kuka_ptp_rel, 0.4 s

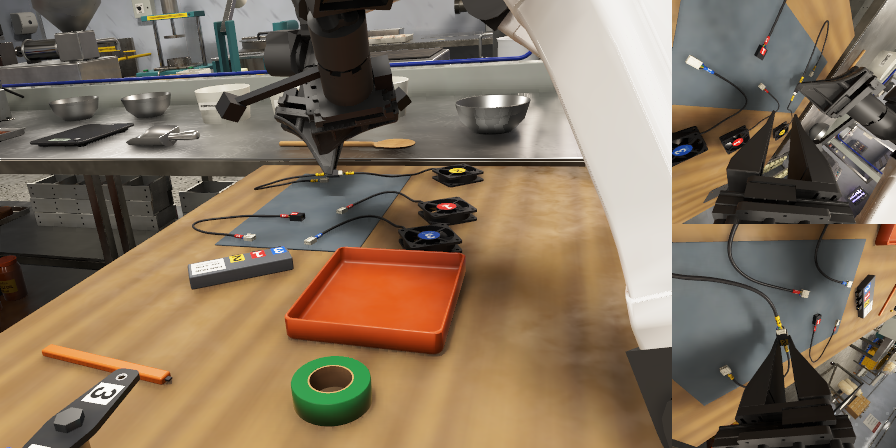R joints -2 51 52 74 57 -13, 509 -227 47, 6 55 -84, -23 82 52, 12. L joints 45 34 73 33 72 -102, 466 -120 116, 21 -64 -74, 37 -65 66, 24. Camera 147 531 275, 40 -84 -35, -91 -40 -9

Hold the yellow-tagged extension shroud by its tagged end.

R: PTP_REL {A1 -2.33, A2 4.45, A3 -4.94, A4 6.01, A5 -10.34, A6 -2.05}
R: GRIP(1.8)
L: PTP_REL {A1 4.08, A2 8.55, A3 -5.48, A4 -4.51, A5 -0.26, A6 -5.87}
